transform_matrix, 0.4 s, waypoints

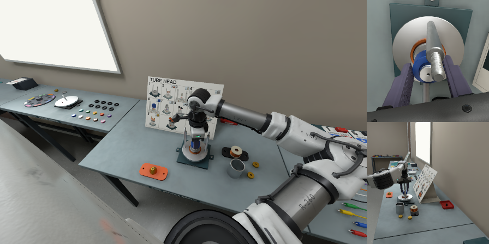R 578 159 97, 0 0 -100, 86 52 0, 41. Base. Camera 243 40 545, 65 35 -68, 47 -88 0
matrix: -0.516 0.856 0.002 0.578 0.856 0.516 -0.004 0.159 -0.004 0.000 -1.000 0.097; gripper: 0.041
base: 0.000 0.000 0.000

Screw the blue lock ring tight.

matrix: 0.395 0.918 -0.002 0.580 0.918 -0.395 -0.003 0.159 -0.004 0.000 -1.000 0.097; gripper: 0.031
